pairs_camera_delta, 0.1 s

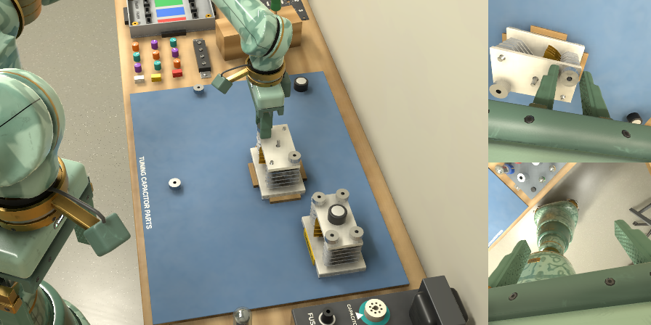R -178 115 654, 0 68 73, -30 70 -65, 110. L 37 -71 1297, 0 68 73, -19 -72 67, 29. Base. Camera 1864, 0 -68 -73

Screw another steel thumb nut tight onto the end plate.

R: position x=+0 y=+0 z=+0 | L: position x=-1 y=+0 z=+0 rotation rx=+0.0 ry=-20.1 rz=-21.6 | base forward=+0 left=+0 turn_left=+0.0
